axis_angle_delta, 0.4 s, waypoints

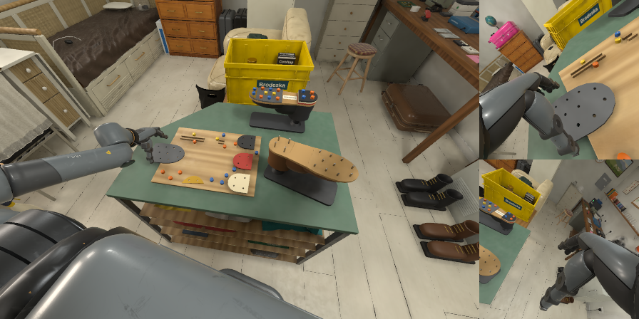R 505 -335 1282, 0 0 -100, 100 0 0, 96, tips 17 -13 122, 29 106 123, 6 107 125, -18 107 121. L 471 529 780, 9 -4 -99, -97 -23 -8, 96, tips 17 19 118, 30 -110 122, 6 -113 121, -19 -113 117. Base. Head 21 53. Camera 120 27 1365, 57 22 -79, 36 -93 0

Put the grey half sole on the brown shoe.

right position: 0.0 0.0 0.0
left position: 0.3 0.0 -0.5; thumb: 0.0 0.0 0.0; index: 0.1 -0.4 -0.2; middle: 0.0 0.0 0.0; ring: 0.0 0.0 0.0
base: 0.0 0.0 0.0
